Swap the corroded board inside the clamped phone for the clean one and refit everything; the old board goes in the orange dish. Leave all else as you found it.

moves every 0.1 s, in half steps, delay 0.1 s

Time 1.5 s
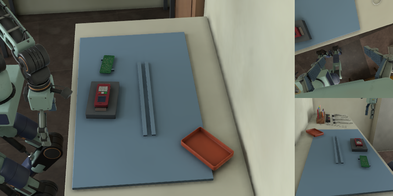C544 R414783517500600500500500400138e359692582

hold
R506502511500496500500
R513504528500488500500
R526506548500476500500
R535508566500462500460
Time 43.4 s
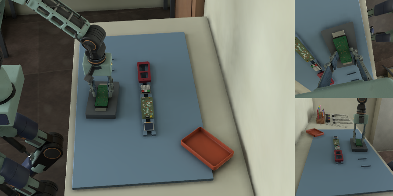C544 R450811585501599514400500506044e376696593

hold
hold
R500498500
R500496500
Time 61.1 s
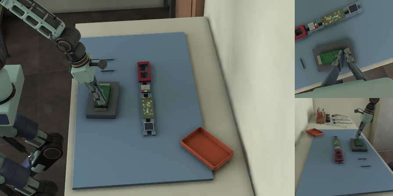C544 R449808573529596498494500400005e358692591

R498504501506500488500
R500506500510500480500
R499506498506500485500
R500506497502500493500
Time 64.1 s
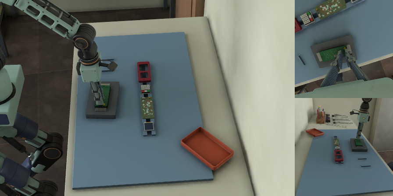C544 R448809575506600500494500400012e368693588

R498510501500500507500
R500510500
R502510499
hold
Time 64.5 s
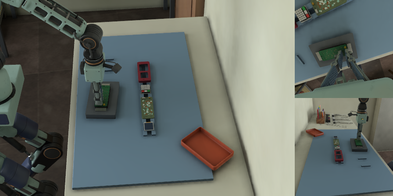C544 R447810575500600500493500400012e373695587

hold
hold
R501504502
R501500502
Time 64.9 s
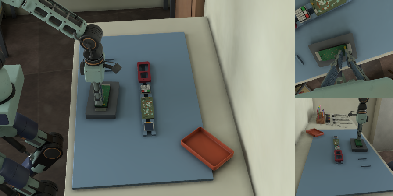C544 R447810575500600500493500400011e373695587

R501494502
R503486500
R518478504500498497500
R539476508500498493500
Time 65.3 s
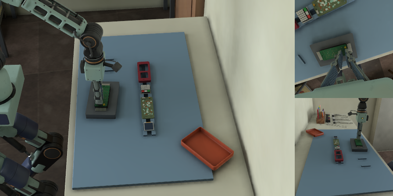C544 R448808575500600500493500400012e372695587

R565482516500496490500e520508490
R584488519499494486500e535512486
R597496519500494483500
R602500523500494483500
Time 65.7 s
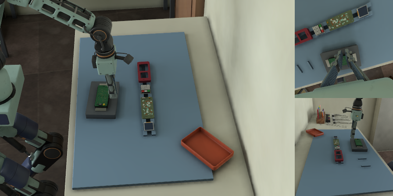C544 R463804578509600500497500400012e377696586

R601508524500494483500
R601514524501494482500
R590524520501494482500
R575530516500496483500
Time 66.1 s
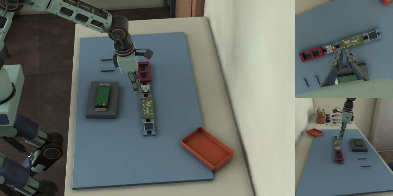C544 R485806583520598501501500400012e389702584

R551532511500496487500
R526528508502496489500
R508518501
hold
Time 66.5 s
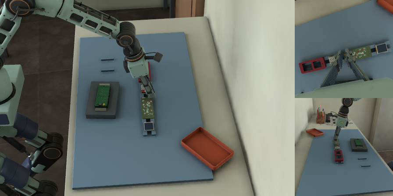C544 R495813586528596502504500400012e396706584

hold
hold
R500504500
R500510500
R500510500
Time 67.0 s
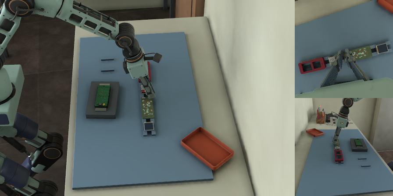C544 R495813586529596502504500400012e396706583

R500508500
R500506500
R500506500
hold
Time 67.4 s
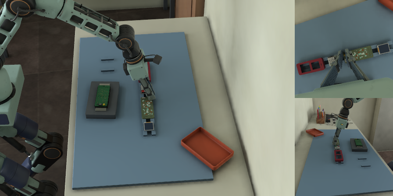C544 R495815586529596502504500400012e397707583

hold
R500502500
R500502500500500500495
hold
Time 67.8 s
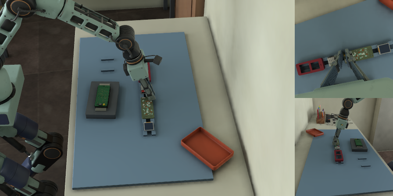C544 R495816586529596502504500400012e397707583

hold
hold
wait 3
R500498500
R502498499
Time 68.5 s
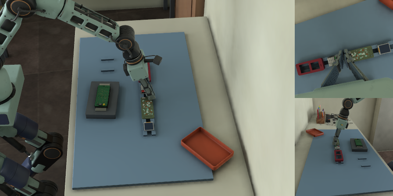C544 R495816586529596502504500400005e397707583

R502498499
hold
R500498500
hold
R500498500
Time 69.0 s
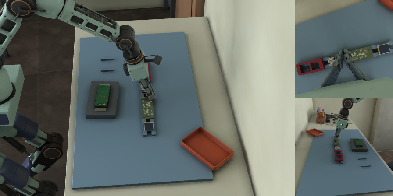C544 R495815585529596502504500400005e397707583

R500496500
hold
hold
hold
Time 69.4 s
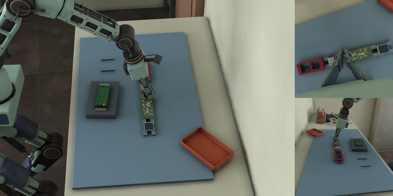C544 R495815585529596502504500400005e397707583

R500496500
R500490500
R500484500
R498480501
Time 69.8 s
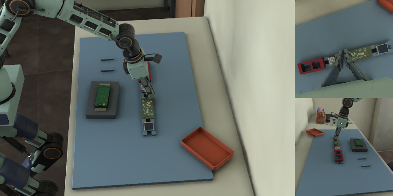C544 R495813585529596502504500400005e396706583

R490476503
R478476507500502500500
R455478514500504500500
R434480519498506501500
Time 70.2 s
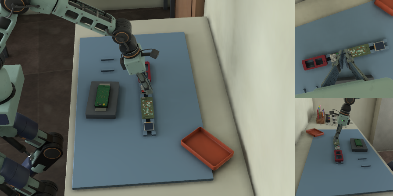C544 R491808586529596501503500400005e393704584

R420484523498506501500
R414492522500506500500
R411496525500506500500
R411500525501506502500
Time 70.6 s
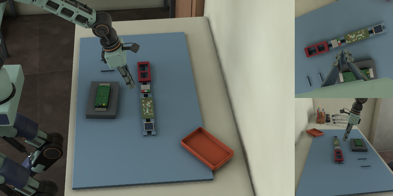C544 R474805591530595499499500400005e378697589

R420506523500506503500
R432508519500506503500
R451510515
R469512509501504502500
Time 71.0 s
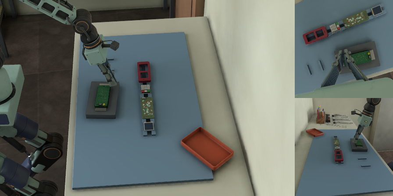C544 R457807596530595498494500400005e364692593

R485510504
hold
hold
R500504500493500490500
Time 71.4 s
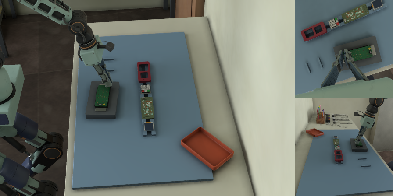C544 R455808597529596498493500400005e361692594

R500508500487500480500
R498506501491498484500
R498504501
R502504499499500498500
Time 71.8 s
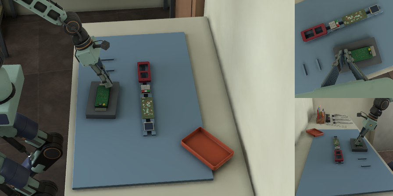C544 R454809597538592492493495400005e358691595

hold
R500504500
hold
hold
R495504504
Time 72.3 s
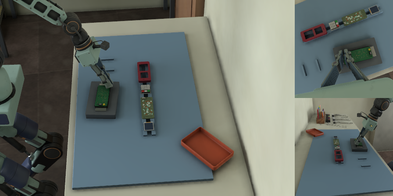C544 R455810597539592492493494400005e358691595

R494502505
R494502505
hold
hold
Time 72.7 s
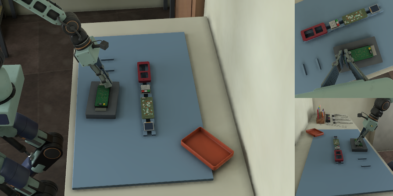C544 R454810598539592492493494400005e358691595

R503502498507500512500
R505502496513500520500
R505502496510500517500
R502500499504500505506
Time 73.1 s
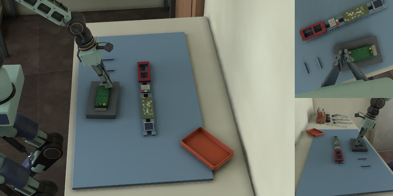C544 R454810597530595497493499400005e361692594

R500498500500500500500
hold
hold
hold
R500494500
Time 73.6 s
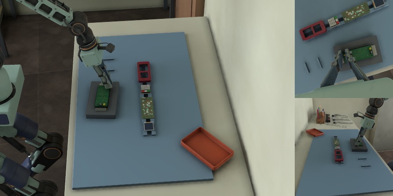C544 R454810597529596498493500400012e363692594

R500488500500500503500
R499492496500500517500
R500500490503498533500
R502504489505498539500
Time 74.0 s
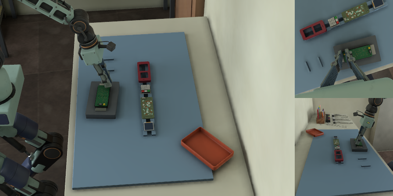C544 R454808597524597498494499400012e364692593

R500504490502498536500
R501506494501500522500
R502510499
R499510498
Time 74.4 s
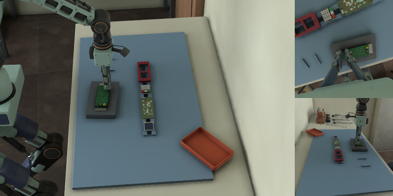C544 R454809595500600500495500400012e378696590

R500510500
hold
R500508500
hold
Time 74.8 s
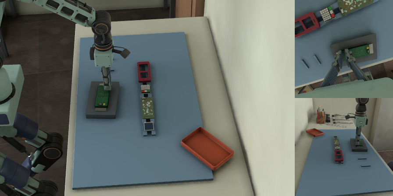C544 R454810595500600500494500400012e378696590

hold
R500504500
R500500500
R500494500
R502484499
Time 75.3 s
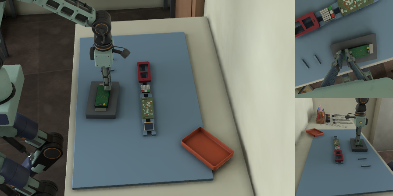C544 R454810595500600500494500400012e378696590

R516476495499498496500
R537474489498496491500
R565480483499494486500
R583490477500494483500
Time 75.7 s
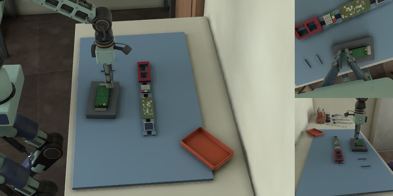C544 R458805594503600500496500400012e378696590

R594502474500494480500
R596510475500494480500
R589522478500494480500
R576532481502494479500
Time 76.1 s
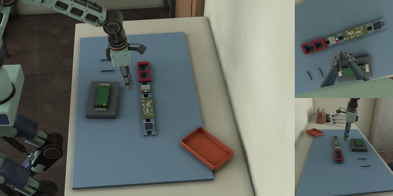C544 R477805589516599500501500400012e386700588

R549534485501494482500
R522530493499496486500
R507518500
R501506502
